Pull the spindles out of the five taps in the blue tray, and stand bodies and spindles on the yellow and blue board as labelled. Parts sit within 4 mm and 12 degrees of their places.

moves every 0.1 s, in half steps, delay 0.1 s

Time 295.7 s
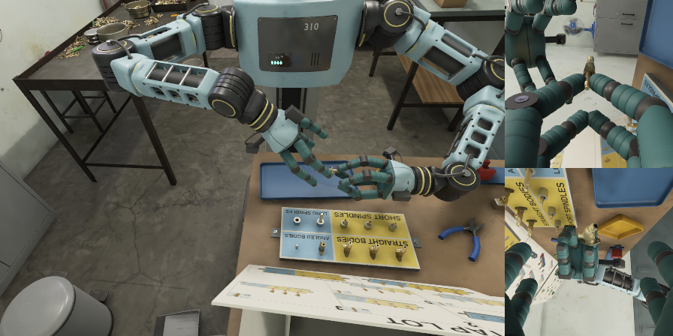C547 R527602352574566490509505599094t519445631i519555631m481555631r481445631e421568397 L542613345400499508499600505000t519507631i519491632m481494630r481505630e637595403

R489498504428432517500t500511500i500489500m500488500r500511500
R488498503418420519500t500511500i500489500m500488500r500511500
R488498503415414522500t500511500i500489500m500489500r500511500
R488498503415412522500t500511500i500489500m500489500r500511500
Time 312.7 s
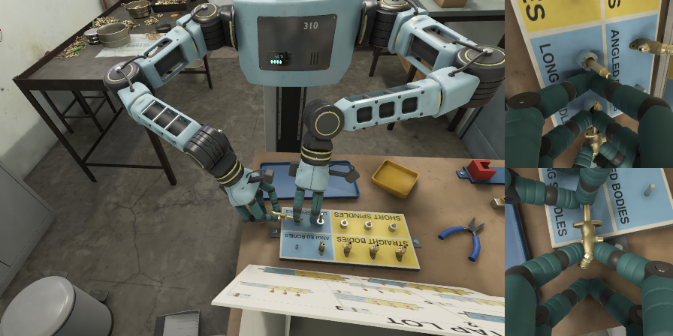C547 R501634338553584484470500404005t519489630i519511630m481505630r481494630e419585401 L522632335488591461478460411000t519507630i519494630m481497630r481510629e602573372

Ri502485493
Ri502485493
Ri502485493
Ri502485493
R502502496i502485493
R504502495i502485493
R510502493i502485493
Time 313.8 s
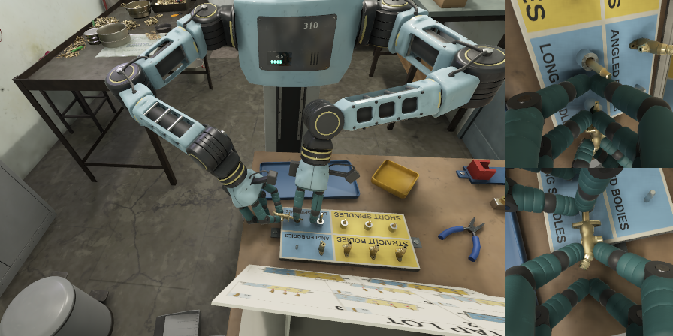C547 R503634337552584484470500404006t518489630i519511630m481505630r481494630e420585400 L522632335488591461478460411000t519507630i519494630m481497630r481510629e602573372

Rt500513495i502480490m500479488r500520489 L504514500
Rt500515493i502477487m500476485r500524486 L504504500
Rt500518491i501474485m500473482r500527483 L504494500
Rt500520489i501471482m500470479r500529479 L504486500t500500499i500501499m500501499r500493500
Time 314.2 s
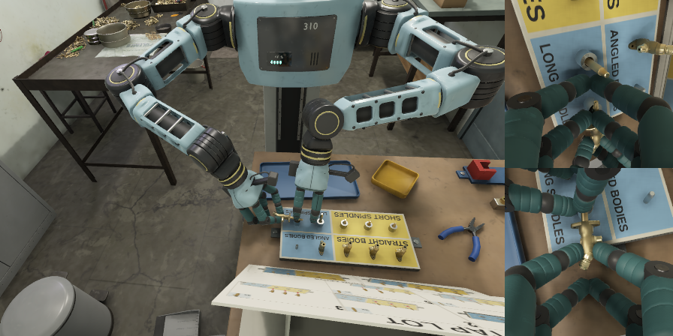C547 R503635337553584484470501404005t518489630i519510630m481505630r481495630e420585400 L522631335489592463477461411000t519507630i519494630m481496630r481509630e602572372

R502498501t500522488i501468479m500468476r500532477 L504480502t500505500i500495500m500496500r500499500
R501496503i501468478r500532476 L502472501t500509501i500489501m500491500r500505500
R501494503t500518491i501472483m500471480r500528481 L503464503t500509501i500489501m500491500r500507500
R500488504t501512494i501480489m500479487r500521487 L504458502501498503500
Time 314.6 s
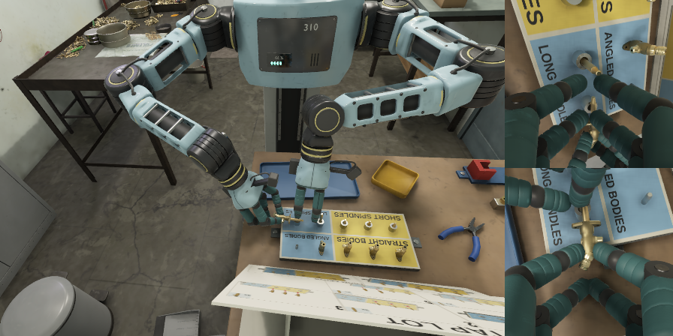C547 R503635336553584484470501404004t518490630i519510630m481505630r481495630e420585400 L522628335491593464477462410009t519513631i519489631m481491631r481510631e602571371

R501482503501500498500t501508497i501486493m500485492r500515492 L508456502502492510500t500502500
R503470503499500493500i501486493 L516456499508476530500i500499500
R505460504497500488500i501485493 L529458496516458556500t500499500
R511456514495500482500i501485493 L538460494526442576500i500501500
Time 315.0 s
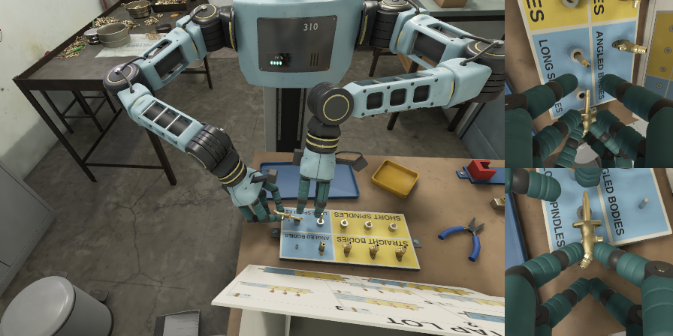C547 R503631337554583484470501405006t519489630i519511630m481505630r481495630e420584400 L523622335486592465486463408018t519517631i519483631m481486631r481515631e604569372

R523462526495500478500i501485493 L544460492534432588500t500499500
R532470535493500477500i501486493 L547464500546430592500e612538572
R539476540494500475500i501486493 L546472510555430591500t500499500i500501500e606536580
R542478544494500475500i501485493 L547478522564436589500i500501500e596532584
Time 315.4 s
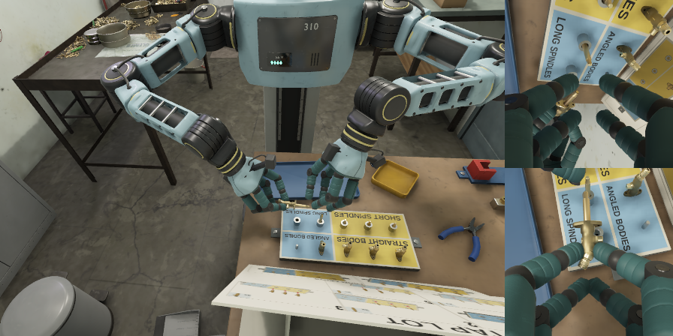C547 R507625340563576482470501405006t519489630i519511630m481505630r481495630e417584403 L529616334456585471532485406016t519516631i519484631m481485631r481515631e621574380

R543480544494500475500i501486493 L548484529571440588500
R543480544495500478500i501486493 L547486533579446585500
R543478544496500480500i501486493 L546488534587450582500
R543478544496498485500i501486493 L546488534594458579500
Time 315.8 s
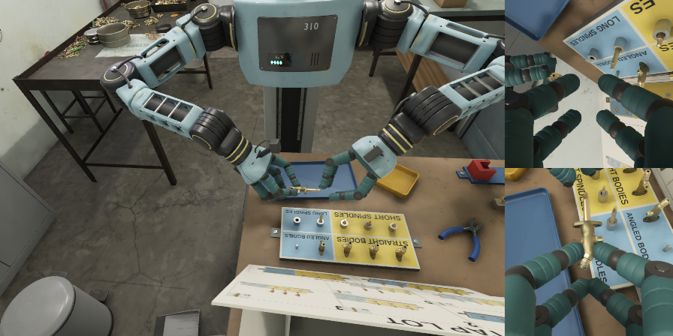C547 R513622346571567479470502405006t519489630i519511630m481505630r481495630e414586406 L535613339427566482555539426015t519515631i519485631m481485631r481515631e635579394

R543478544i501486493 L546490534599466577500
R540480543i501486493 L543490531596474569500
R537482539501500498500i502486493 L538490527590482562500
R529486529i502486493 L528492520569488545500
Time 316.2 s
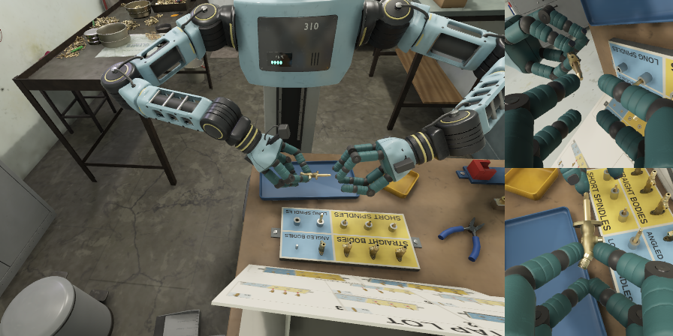C547 R520619353575563479471502404006t519489630i519511630m481505630r481495630e414587406 L542610344408540493540586469014t519515631i519485631m481485631r481515631e642582405

R518490519i502486493 L516494512542494528500
Rt500510496i502486493
Ri502486494
Ri502486493
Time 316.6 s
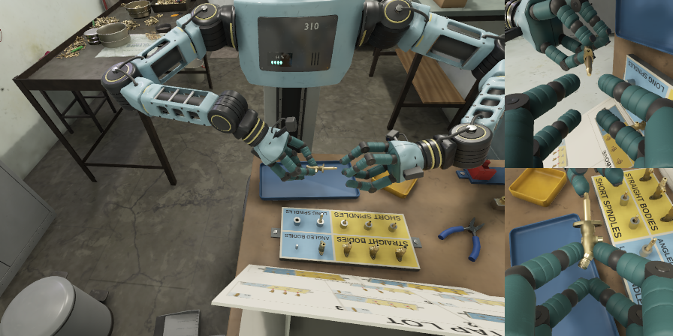C547 R523617356575563479471503404006t519489630i519511630m481505630r481495630e415586405 L545609346403526498526596492014t519515631i519485631m481485631r481515631e643584408

Ri502486493
Ri502485493
Ri502485493
Ri502485493
R497498505i502485493 L498500504
Ri502485493
R497498505i502485493 L498500504
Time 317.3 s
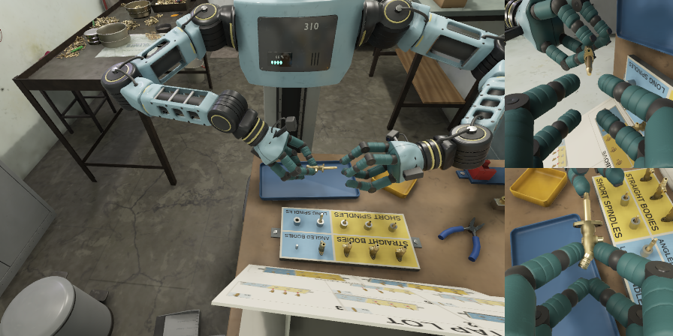C547 R523617356575563479471503404005t519489630i519511630m481505630r481495630e415586405 L544609346403525498525596493014t519515631i519485631m481485631r481515631e643584408

Ri502485493
Ri502485493
Ri502485493
Ri502485493
Ri502485493
Ri502485493 L490502502501502503500
Ri502485493 L479504503503504503500
Ri502485493 L471506504503504503500
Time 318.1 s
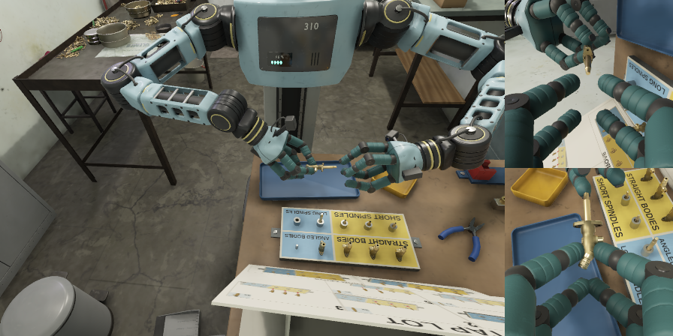C547 R523617356575563479471503404005t519489630i519511630m481505630r481495630e415586405 L544609346403525498525597493014t519515631i519485631m481485631r481515631e643584408

Ri502485493 L469508505503504503500
Ri502485493 L472506507
Ri502485493 L477506507
Ri502485493 L483504508
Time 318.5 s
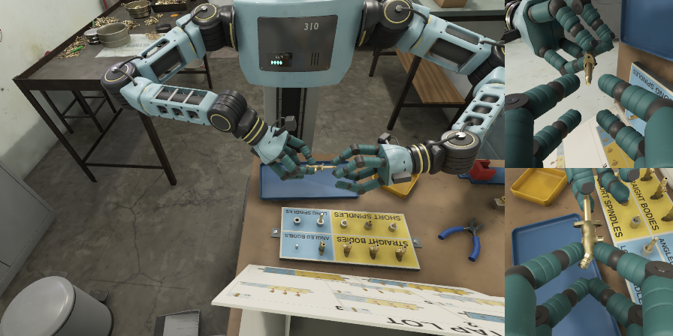C547 R523617356575563479471503404005t519489630i519511630m481505630r481495630e415586405 L539611347403523501523597494014t519515631i519485631m481485631r481515631e641587405

Ri502485493 L489502506
Ri502485493
Ri502485493
Ri502485493
